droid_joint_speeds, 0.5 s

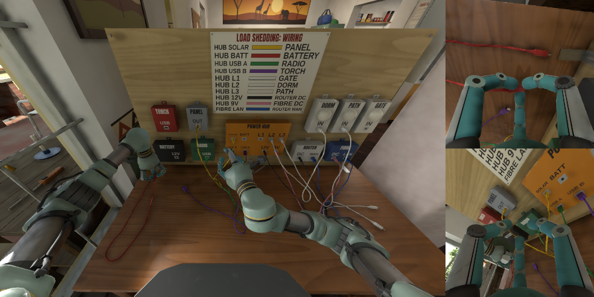R joints 47 26 -67 132 3 -89 -100, 546 -17 258, 95 32 0, 5 -16 -99, 32, tips 0 -24 147, 21 12 146, -21 12 147. L joints 66 33 -53 58 98 -117 -90, 632 340 55, 6 0 -100, 83 56 5, 11, tips 0 13 131, 11 -6 130, -13 -7 132. Torso joints 358. Base. Head 0 36. Camera 114 1 608, 81 0 -59, 0 -100 0

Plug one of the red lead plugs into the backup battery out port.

[0.00, -0.06, -0.02, 0.01, 0.01, -0.04, -0.02, 0.77, 0.000, 0.000, 0.000, 0.000, 0.000, 0.000, 0.000, 0.000, 0.000, 0.29, 0.15, -0.30, 0.69, 0.64, -0.36, 1.12, 1.00, 0.000, -0.004, -0.001, -0.006, 0.003, -0.003, 0.004, 0.003, -0.004, 0.000, 0.000, 0.000, 0.000, 0.00, 0.00]
